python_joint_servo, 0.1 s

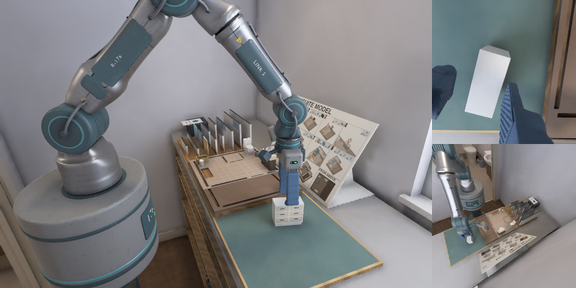R joints 5 41 104 0 36 -2, 577 -45 111, 0 0 -100, 6 100 0, 52. Torso joints 233. Base. Camera 345 -672 562, 6 91 -41, 99 -9 -7
arm.servo_j([0.082, 0.708, 1.808, 0.004, 0.624, -0.027])
arm.gripper.move(0.052)
torso.move(0.233)
base.move(0.000, 0.000, 0.000)

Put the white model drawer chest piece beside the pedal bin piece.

arm.servo_j([0.085, 0.744, 1.810, 0.005, 0.579, -0.030])
